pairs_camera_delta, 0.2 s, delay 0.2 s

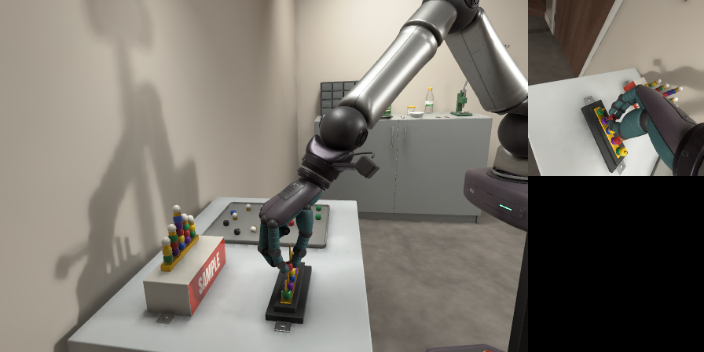R 40 142 583, 5 96 26, -93 14 -35, 7, tips 14 35 124, 23 58 125, 6 57 125, -10 43 55, -22 42 50. Base. Camera 365, -5 -96 -26

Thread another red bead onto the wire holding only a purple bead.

position x=+1 y=+11 z=+3 grip=-7 thumb thumb_x=-1 thumb_y=+8 thumb_z=-2 index index_x=-1 index_y=-4 index_z=-1 middle middle_x=+0 middle_y=-5 middle_z=-2 ring ring_x=+0 ring_y=+0 ring_z=+0 little little_x=+1 little_y=-1 little_z=+1 | base forward=+0 left=+0 turn_left=+0.0
